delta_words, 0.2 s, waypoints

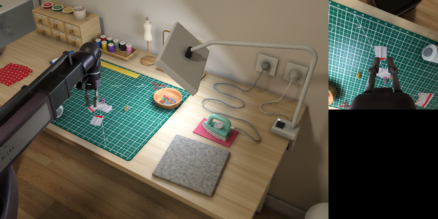R -270 853 1026, -5 95 -30, -99 0 17, 17. Camera 943, 0 65 76, 100 0 0

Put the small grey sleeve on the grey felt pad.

R down 28
